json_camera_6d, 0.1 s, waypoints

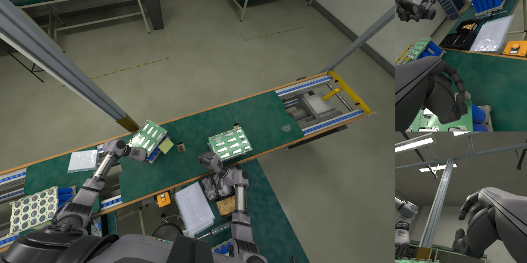R 1 148 718, -90 -26 35, -8 -70 -71, 7, tips 16 31 108, 22 62 109, 5 43 74, -11 40 66, -27 38 59. L -350 183 864, 0 35 94, -98 -18 6, 0, tips 15 -39 108, 21 -53 110, 5 -45 63, -12 -42 56, -28 -40 51. Base. Camera 1829, 0 -36 -93
{"right": {"position": [0.001, 0.148, 0.718], "rotation": [-0.432, 0.668, -0.606, -0.079, -0.698, -0.712], "gripper": 0.007, "thumb": [0.016, 0.031, 0.108], "index": [0.022, 0.062, 0.109], "middle": [0.005, 0.043, 0.074], "ring": [-0.011, 0.040, 0.066], "little": [-0.027, 0.038, 0.059]}, "left": {"position": [-0.350, 0.183, 0.864], "rotation": [-0.195, 0.918, -0.345, -0.981, -0.184, 0.064], "gripper": 0.000, "thumb": [0.015, -0.039, 0.108], "index": [0.021, -0.053, 0.110], "middle": [0.005, -0.045, 0.063], "ring": [-0.012, -0.042, 0.056], "little": [-0.028, -0.040, 0.051]}, "base": [0.000, 0.000, 0.000]}

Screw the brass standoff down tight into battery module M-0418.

{"right": {"position": [0.002, 0.147, 0.718], "rotation": [-0.442, 0.664, -0.603, -0.076, -0.698, -0.712], "gripper": 0.006, "thumb": [0.015, 0.031, 0.108], "index": [0.022, 0.063, 0.109], "middle": [0.005, 0.044, 0.073], "ring": [-0.011, 0.040, 0.066], "little": [-0.027, 0.037, 0.059]}, "left": {"position": [-0.348, 0.184, 0.863], "rotation": [-0.732, 0.635, -0.247, -0.681, -0.681, 0.269], "gripper": 0.000, "thumb": [0.016, -0.044, 0.105], "index": [0.021, -0.047, 0.106], "middle": [0.005, -0.044, 0.064], "ring": [-0.011, -0.041, 0.057], "little": [-0.027, -0.039, 0.052]}, "base": [0.000, 0.000, 0.000]}
